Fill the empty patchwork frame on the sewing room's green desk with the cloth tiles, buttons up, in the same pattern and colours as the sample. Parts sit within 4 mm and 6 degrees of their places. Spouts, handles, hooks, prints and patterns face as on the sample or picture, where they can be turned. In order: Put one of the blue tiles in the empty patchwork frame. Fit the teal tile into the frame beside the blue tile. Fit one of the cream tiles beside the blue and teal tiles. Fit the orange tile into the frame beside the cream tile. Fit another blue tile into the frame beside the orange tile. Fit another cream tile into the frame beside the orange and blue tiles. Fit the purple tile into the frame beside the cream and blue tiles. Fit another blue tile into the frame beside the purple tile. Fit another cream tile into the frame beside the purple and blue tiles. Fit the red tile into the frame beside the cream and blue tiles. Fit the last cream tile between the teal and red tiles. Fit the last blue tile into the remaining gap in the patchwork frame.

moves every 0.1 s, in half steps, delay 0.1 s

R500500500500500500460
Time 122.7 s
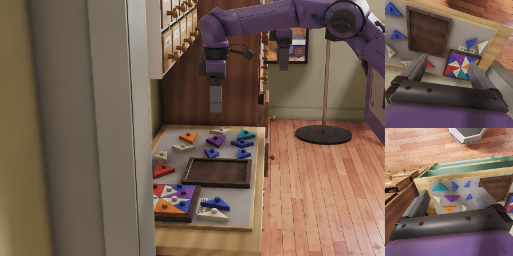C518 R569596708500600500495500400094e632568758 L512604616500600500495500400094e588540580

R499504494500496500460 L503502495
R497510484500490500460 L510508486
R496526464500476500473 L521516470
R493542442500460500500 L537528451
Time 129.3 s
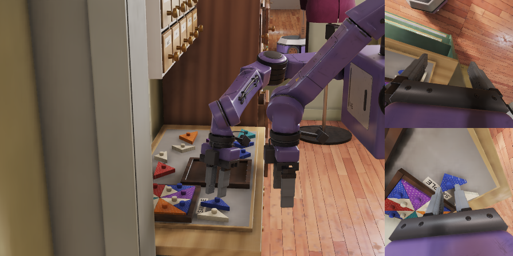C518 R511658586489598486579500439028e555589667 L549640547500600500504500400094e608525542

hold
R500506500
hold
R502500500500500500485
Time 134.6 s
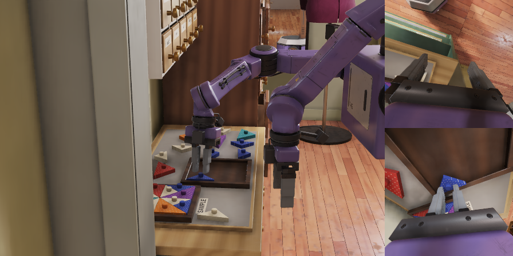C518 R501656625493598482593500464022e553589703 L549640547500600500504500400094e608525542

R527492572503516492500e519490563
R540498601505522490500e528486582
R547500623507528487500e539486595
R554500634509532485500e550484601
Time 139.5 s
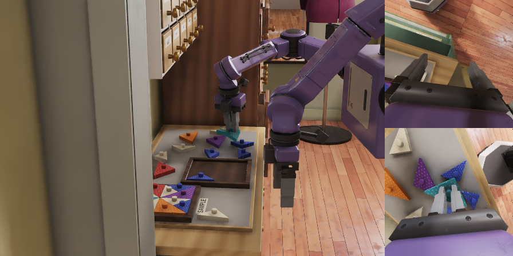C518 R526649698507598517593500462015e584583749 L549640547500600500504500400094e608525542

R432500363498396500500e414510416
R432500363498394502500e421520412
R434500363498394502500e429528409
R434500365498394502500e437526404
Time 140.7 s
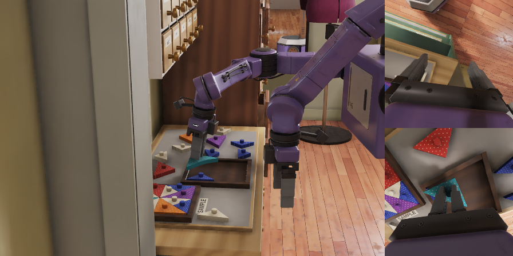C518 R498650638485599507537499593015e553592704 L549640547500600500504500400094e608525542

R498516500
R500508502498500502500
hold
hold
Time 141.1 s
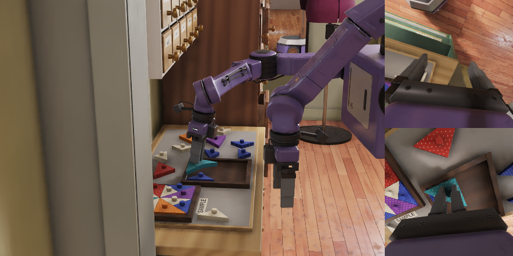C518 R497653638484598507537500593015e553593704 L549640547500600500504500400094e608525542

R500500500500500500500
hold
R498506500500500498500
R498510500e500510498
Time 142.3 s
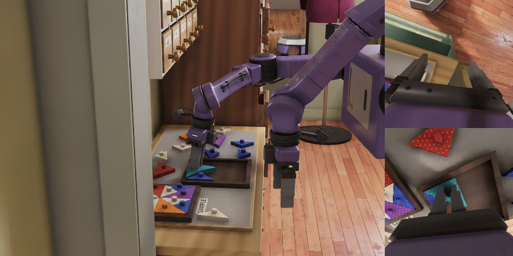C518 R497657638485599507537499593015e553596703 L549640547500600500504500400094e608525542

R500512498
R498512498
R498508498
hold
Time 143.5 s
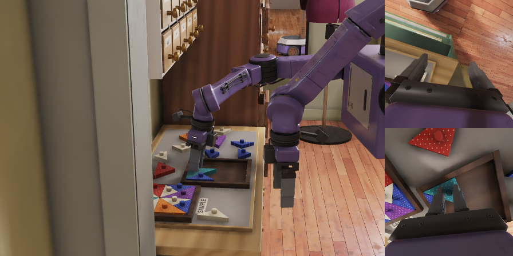C518 R497658637485599506536500593022e553596703 L549640547500600500504500400094e608525542

R484474521502498504506e503498512
R467484543503496510500
R451492564503494514500
R430498589505492520500
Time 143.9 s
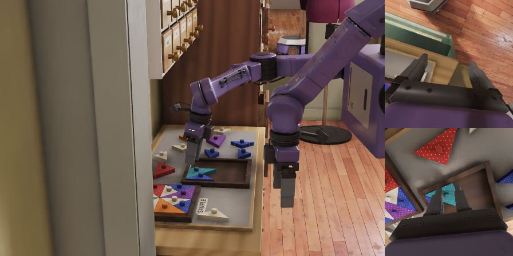C518 R493654642481598507535500594028e553595705 L549640546500600500504500400094e608525542

R416498607506490524500e516508551
R408496617508490525500e518510551
R410496615508490525500e517516545
R421496600508492521500
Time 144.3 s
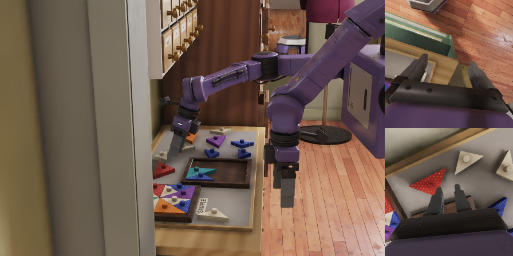C518 R478653661467594510529501596028e556596713 L549640547500600500504500400094e608525542

R438498581505494518500
R456504555503496514500
R472508534503496510500
R487508515
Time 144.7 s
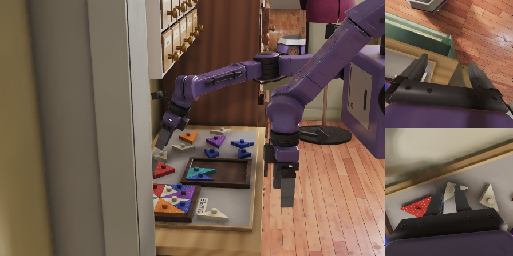C518 R467654675457590511526500597028e558597718 L549640547500600500504500400094e608525542

hold
hold
hold
R500514500500502500500
R500528500
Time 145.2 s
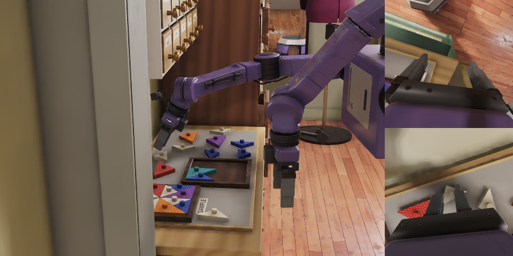C518 R466654676456589511525500597028e558598719 L549640547500600500504500400094e608525542

R500534500500502500500
R500528500
R500516500
hold
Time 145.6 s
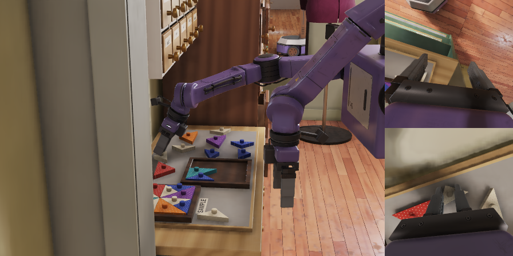C518 R466659676456589512526500597028e558599718 L549640547500600500504500400094e608525542

hold
R500500500500500500485
hold
hold
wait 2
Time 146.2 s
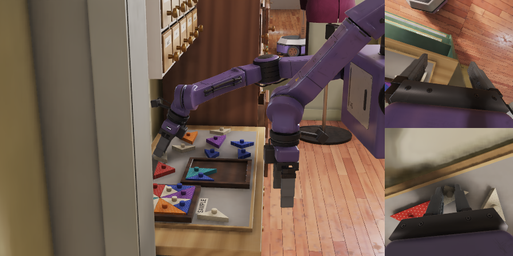C518 R466660676456589512526500597028e558600718 L549640547500600500504500400094e608525542

hold
hold
hold
R502482500e502502504
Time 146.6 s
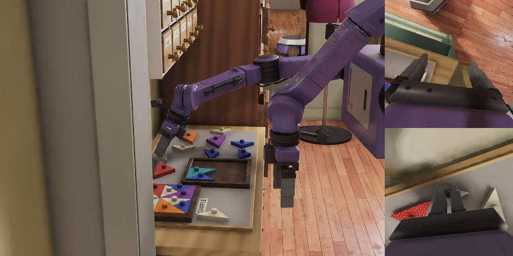C518 R466660676456589512526500597015e558600718 L549640547500600500504500400094e608525542

R502464500
R508450493
R517450481500502500500
R535462461500504500500
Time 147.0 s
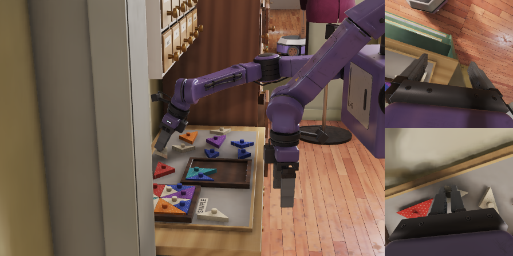C518 R467654675456589512526500597015e559599719 L549640547500600500504500400094e608525542

R552476442500508500500
R572490422500510500500e495490492
R587496405500512500500e491492481
R597500397500512500500e488492473
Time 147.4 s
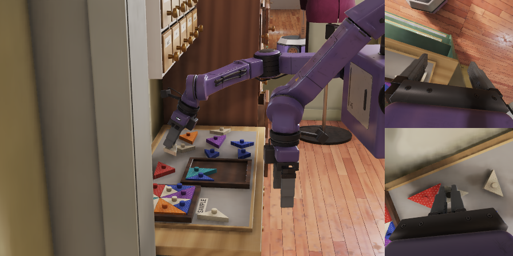C518 R477650664456589514531500595015e558595719 L549640547500600500504500400094e608525542

R598500392500512500500e483490459
R598502394500512498500e480490447
R595500397500512498500e480484441
R582502412500512498500e481486439
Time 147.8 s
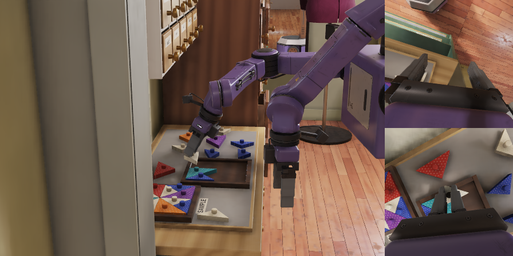C518 R494650646457589517538500593015e556594713 L549640547500600500504500400094e608525542

R565502429500510500500e486488449
R545504453e491492465
R528508472e494498474
R513516487500502498500e497506486
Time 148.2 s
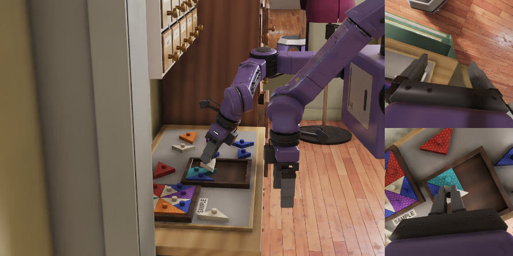C518 R505650634458589519543500591015e553591703 L549640546500600500504500400094e608525542

R506522496e500514494
R502518500
hold
hold
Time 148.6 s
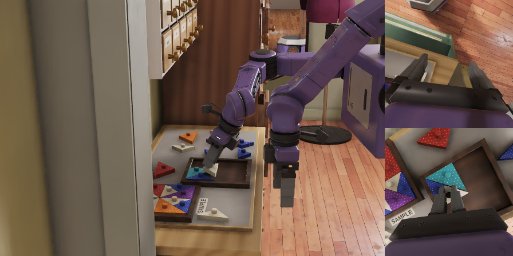C518 R507653633459589520543500590015e553593702 L549640547500600500504500400094e608525542

hold
R500500500
hold
R498504500
R498508498500498500500
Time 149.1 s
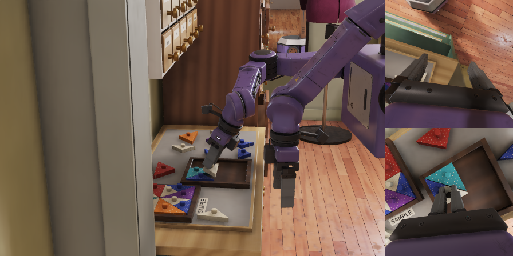C518 R507654633459589519543500590015e553593702 L549640547500600500504500400094e608525542

R498512498
R498512498
R500512500
R500510500
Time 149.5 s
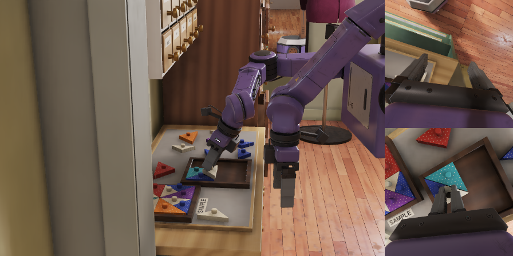C518 R506655632459589519542500591015e553594701 L549640547500600500504500400094e608525542

R500510500
R500510500
R500512500
R500510500
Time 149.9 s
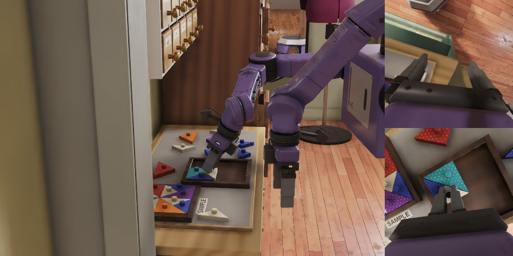C518 R506657632459589519542500591015e553595701 L549640547500600500504500400094e608525542

R500508500
hold
hold
R500500500502500500507
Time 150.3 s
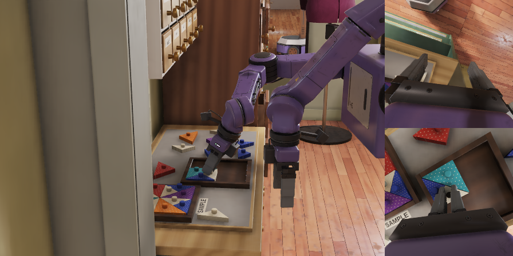C518 R506659632459589519542500591015e553595701 L549640547500600500504500400094e608525542

R500498500
R500496500
R500492500
R500482500
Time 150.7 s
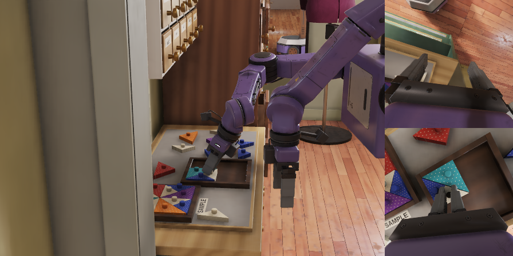C518 R506659632459589520542499591015e553595701 L549640547500600500504500400094e608525542

R500474502
R497472512498498500500e503494520
R496476528500496498506
R490486557500494494500
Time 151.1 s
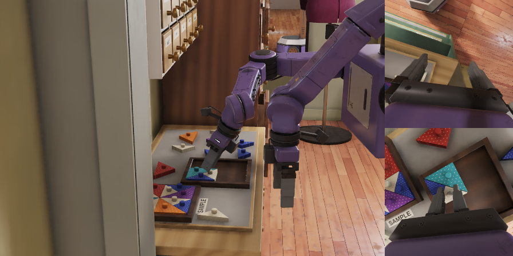C518 R506655633459589520542500591022e553593702 L549640547500600500504500400094e608525542

R484494585499492492500e522502577
R477500618499488488500e536510602
R472500640497484486500e549510615
R470500657497482484500e559508614
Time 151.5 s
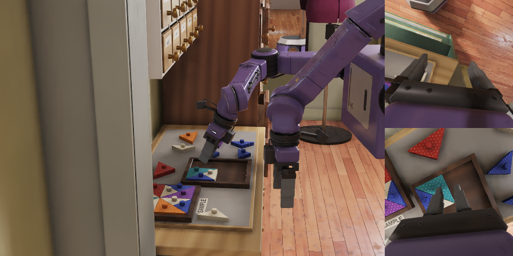C518 R503653646462591517537499593028e556594714 L549640546500600500504500400094e608525542

R470502659497482484500e564510604
R472502661497482486500e565510589
R472502659497482486500e564506577
R470502661497482486500e559504564
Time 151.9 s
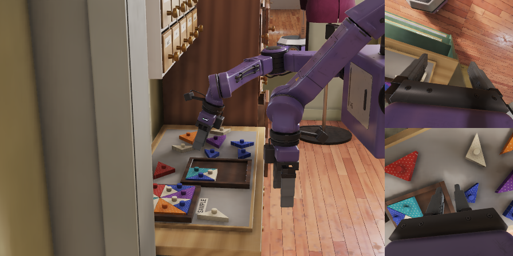C518 R498653674469594511527498596028e567595734 L549640547500600500504500400094e608525542

R470502659497482486500e552502550
R472502657497482486500e541502537
R473502650497482486500e528502524
R476500630497484488500
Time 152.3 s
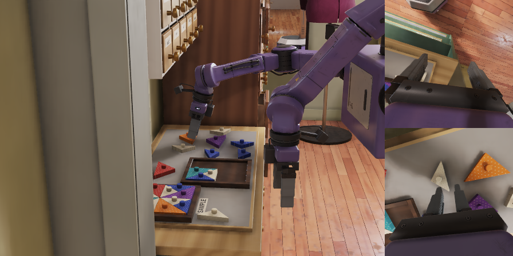C518 R492654703476597506516498599028e577596744 L549640547500600500504500400094e608525542

R480502606497486492500
R485506571498490496500
R491510545
R497508520
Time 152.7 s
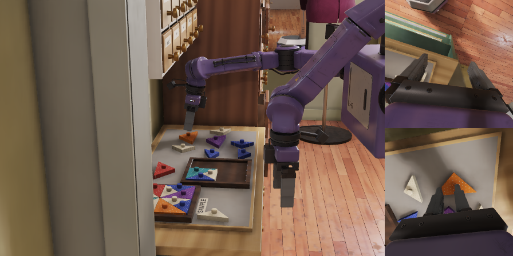C518 R488654723482598501507500600028e579596746 L549640547500600500504500400094e608525542

hold
hold
R500500500
hold
R500502500500500498500
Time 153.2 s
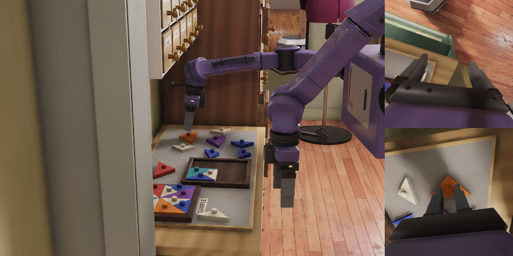C518 R488655726482598501506500600028e580596746 L549640547500600500504500400094e608525542

R498514498
R498528498
R498534498500500498500
R500528500
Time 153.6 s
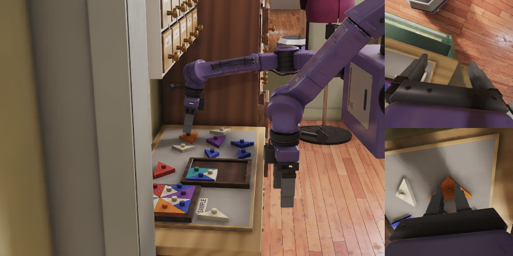C518 R488658725483598501506500600028e579597745 L549640547500600500504500400094e608525542

R500516500
hold
hold
R500500500500500500485
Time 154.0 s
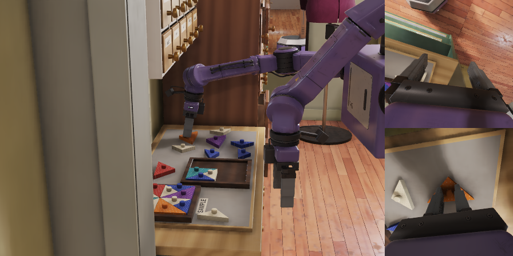C518 R488661725483599501506500600028e578598744 L549640547500600500504500400094e608525542

hold
hold
hold
hold
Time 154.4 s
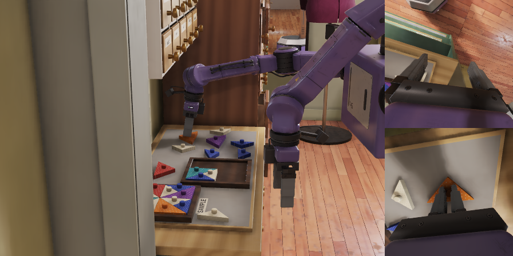C518 R488661725483599501506500600015e578598744 L549640547500600500504500400094e608525542

hold
R500482500
R500464498500498500500
R503450490500496500500e502488504
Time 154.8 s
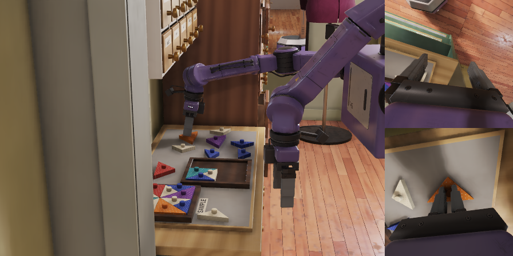C518 R488660725483599501506500600015e578598744 L549640547500600500504500400094e608525542

R510450475500494500500e502492504
R516454449500488500500
R522462422500482500500
R532478389500474500500
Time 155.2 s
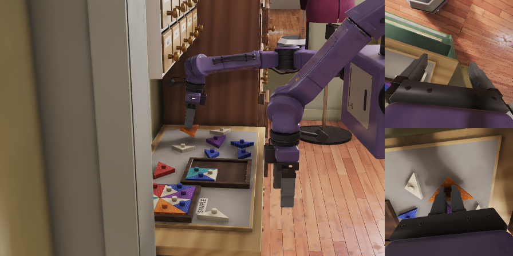C518 R490651720483599500501500600015e579595745 L549640547500600500504500400094e608525542

R538490367500470500500e489500491
R543498354500466500500e481504483
R543500352500466498500e472508474
R545500352500466498500
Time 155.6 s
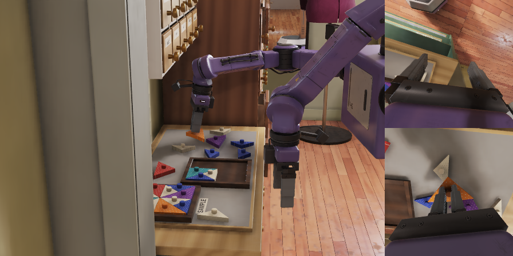C518 R496649697483598498482499598015e577595744 L549640547500600500504500400094e608525542

R545500352498466498500
R545500350498464500500
R543500350498464500500e454504447
R543500350500464500500e449506436
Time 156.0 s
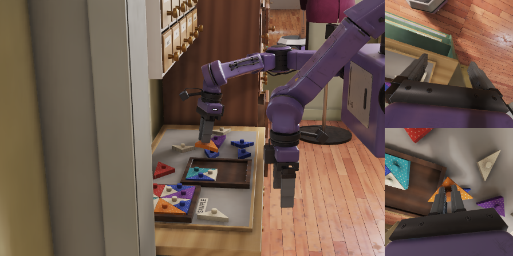C518 R504649670484599494461500592015e570595737 L549640547500600500504500400094e607524542

R545502352500466500500e448508426
R543498354500466500500e450506418
R542498361498468500500e456506417
R537500379498472500500e464506424
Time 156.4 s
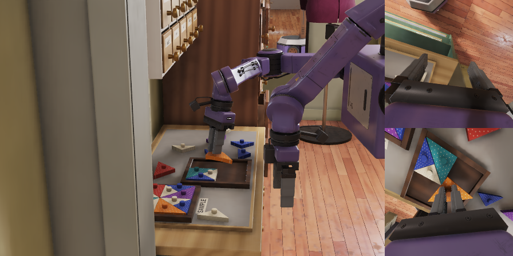C518 R512649643486599491443499582015e561596724 L549640547500600500504500400094e608525542

R531502401500476500500
R521504434500484500500
R511508459500490500500
R505516482
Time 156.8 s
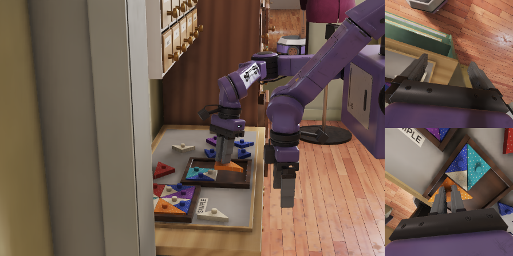C518 R517650627487599489432499573015e555596712 L549640546500600500504500400094e608525542

R502520494
R500516500
R500508500
hold
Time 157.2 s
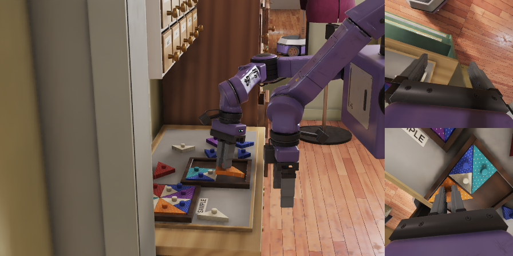C518 R518653625488599489431499572015e555597710 L549640547500600500504500400094e608525542

hold
hold
R500502500
R500508500
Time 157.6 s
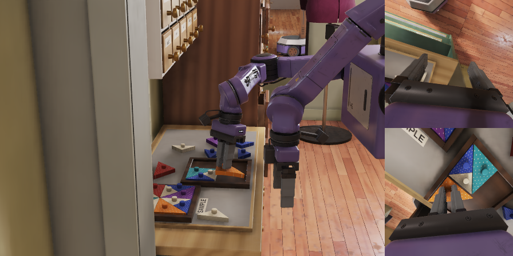C518 R518653625488599489431499573015e555597710 L549640547500600500504500400094e608525542

R500512500
R500512500498500500500
R500512500
R500512500
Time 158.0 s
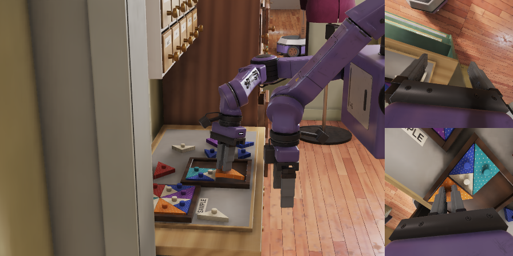C518 R518655625488599488431500573015e555598710 L549640547500600500504500400094e608525542

R500514500e502514500
R500514500
R500514500
R500512500
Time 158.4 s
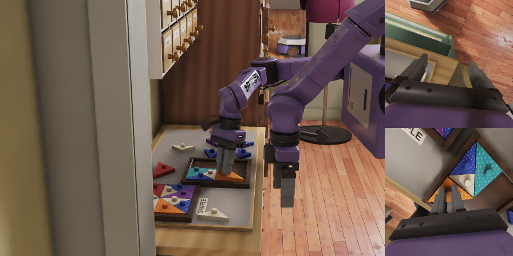C518 R518657625488598488431500573015e555600710 L549640547500600500504500400094e608525542

R500512500
R500512500
R500510500
R500506500
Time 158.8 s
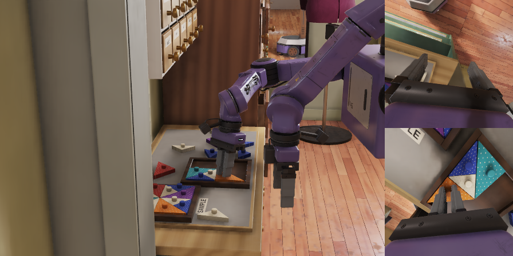C518 R517659625488598488431500573015e555601710 L549640547500600500504500400094e608525542

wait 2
R500502500500500500507
R500500500
R500498500
R500492500
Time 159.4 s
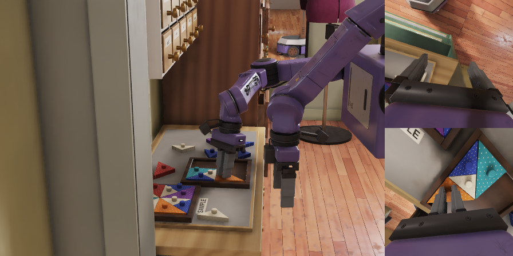C518 R517660625487598488431500573015e555601710 L549640547500600500504500400094e608525542

R500482500
R502474502
R503472512
R506476528502500498506e506490522
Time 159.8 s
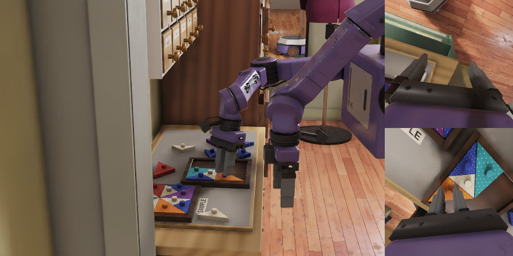C518 R518657625487598488431500573022e555600710 L549640547500600500504500400094e608525542

R512486557504500496500e515498543
R520494585504500496500
R529500618506500494500
R535502642506500494500e562494610
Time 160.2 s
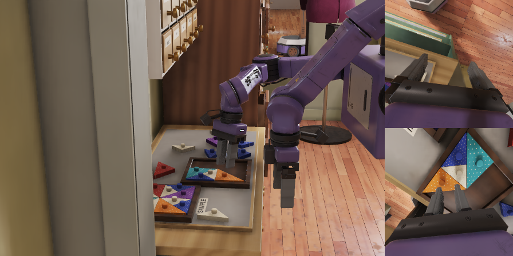C518 R519654634489599489431500573028e558599717 L549640546500600500504500400094e608525542

R538502658507502491500e577492615
R538502662507502491500e588494610
R540502661509500491500e598490603
R540502661509500491500e605490592
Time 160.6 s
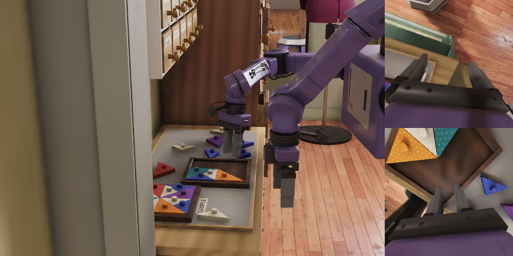C518 R525654660492599493432500573028e571597737 L549640547500600500504500400094e608525542

R538502658507500491500
R536500654507502491500
R532500634507502491500
R526502608
